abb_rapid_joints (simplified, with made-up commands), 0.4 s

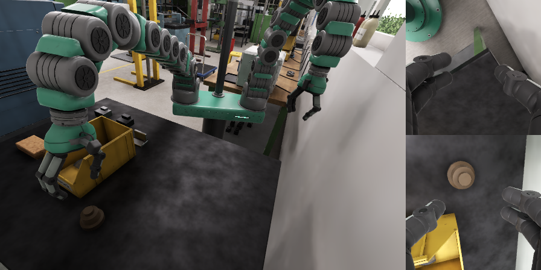R joints 8 21 3 3 -3 31 13, 843 -394 148, 25 -6 -97, 86 -44 25, 61, tips 0 -40 146, 12 39 147, -12 39 147. L joints -1 2 7 24 -14 26 -149, 488 257 201, 0 0 -100, 88 47 0, 46, tips 0 32 146, 12 -31 147, -12 -31 147. Camera 1111 -136 512, -80 5 -59, -2 99 10
T_ROB_R: MoveAbsJ [7.9,20.8,3.1,2.7,-2.7,30.5,12.6], v10, fine, tool0;
T_ROB_R: g_MoveTo 61.2;
T_ROB_R: Set_thumb [0.0,-39.8,145.6];
T_ROB_R: Set_index [11.5,38.5,146.8];
T_ROB_R: Set_middle [-11.5,38.6,147.0];
T_ROB_L: MoveAbsJ [-1.5,2.1,6.9,24.2,-14.1,25.7,-148.6], v10, fine, tool0;
T_ROB_L: g_MoveTo 45.9;
T_ROB_L: Set_thumb [0.0,32.1,145.6];
T_ROB_L: Set_index [11.5,-31.2,146.8];
T_ROB_L: Set_middle [-11.5,-30.7,146.8];

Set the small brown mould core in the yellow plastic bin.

T_ROB_R: MoveAbsJ [7.6,22.4,3.0,1.8,-2.2,30.8,13.0], v150, fine, tool0;
T_ROB_R: g_MoveTo 61.9;
T_ROB_R: Set_thumb [0.0,-40.5,145.6];
T_ROB_R: Set_index [11.5,38.9,146.9];
T_ROB_R: Set_middle [-11.5,38.9,147.0];
T_ROB_L: g_MoveTo 46.3;
T_ROB_L: Set_thumb [0.0,32.2,145.6];
T_ROB_L: Set_index [11.5,-31.7,147.0];
T_ROB_L: Set_middle [-11.5,-30.5,146.7];
